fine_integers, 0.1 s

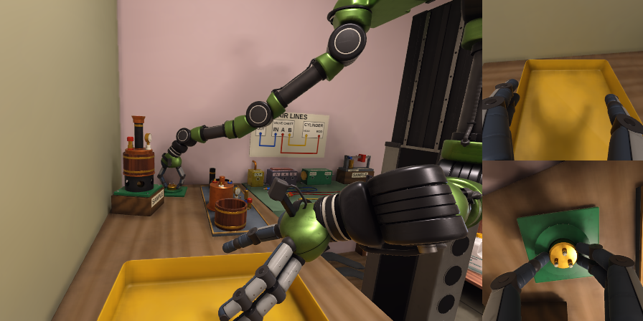R 669 -546 36, -3 -3 -100, -98 18 2, 39, tips 0 -28 145, 12 28 146, -12 28 147. L 565 267 149, 81 -12 -58, -16 -99 -3, 126, tips 0 75 145, 12 -74 147, -12 -74 147. Base. Camera 640 551 361, -25 -95 -18, -97 25 6
66921,-54568,3630,19858,-23773,103,3928,0,-2834,14535,1152,2812,14644,-1151,2796,14720,56492,26692,14941,27339,-2429,14229,12610,0,7519,14542,1152,-7410,14652,-1151,-7410,14652,0,0,0

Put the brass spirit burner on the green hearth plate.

66894,-54553,3720,18814,-24894,45,4386,0,-2998,14527,1152,2960,14643,-1151,2894,14666,56496,26690,14949,27332,-2422,14227,12610,0,7520,14542,1151,-7410,14652,-1151,-7410,14652,14,-4,0
